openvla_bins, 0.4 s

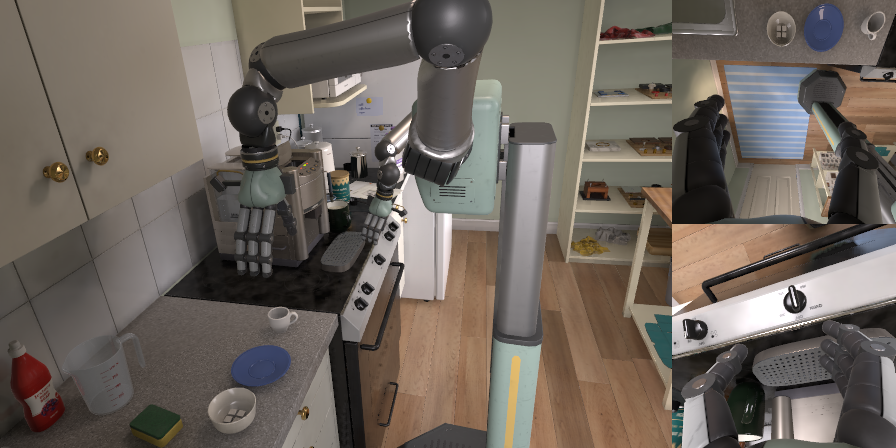R 147 32 1663, -14 86 49, -48 37 -80, 86, tips 0 -53 146, 23 51 147, 0 51 147, -23 51 147. L -108 38 801, 9 91 40, 33 -41 85, 126, tips 0 76 145, 23 -74 147, 0 -74 147, -23 -74 147. Base. Camera 790, -9 -91 -41

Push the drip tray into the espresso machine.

110 130 122 151 38 94 182 128 129 128 128 128 128 128 128 128 128 128 128 128 128 128 128 128 128 255 128 128 128 128 128 128 128 128 128 128 128 128 128 128 128
